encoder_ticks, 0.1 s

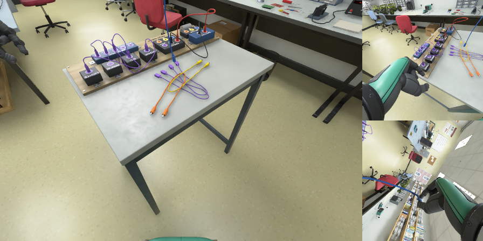R joints 135 0 -81 51 63 -54 -39, 677 79 551, 93 -29 -22, 30 95 0, 0, tips 15 36 124, 16 58 125, 7 45 63, -10 43 56, -22 42 51. L joints 89 87 -61 97 109 -65 17, 523 384 212, 0 -46 -89, -100 1 -1, 13, tips 15 -27 124, 15 -66 125, 6 -43 74, -10 -40 66, -21 -39 59. Torso joints 199. Base. Head 0 40. Camera 162 0 400, 64 0 -77, 0 -100 0
3588,2052,1131,2623,2769,1438,1609,0,15,36,124,16,58,125,7,45,63,-10,43,56,-22,42,51,3065,3038,1349,3147,3285,1303,2242,13,15,-27,124,15,-66,125,6,-43,74,-10,-40,66,-21,-39,59,199,0,0,2048,2048,2502

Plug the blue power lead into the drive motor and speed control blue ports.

3588,2052,1131,2622,2769,1438,1608,0,16,43,122,17,52,123,7,45,64,-10,43,56,-21,42,51,3065,3038,1349,3147,3285,1303,2242,13,15,-27,124,15,-66,125,7,-43,73,-10,-40,66,-21,-40,59,199,0,0,2048,2050,2501
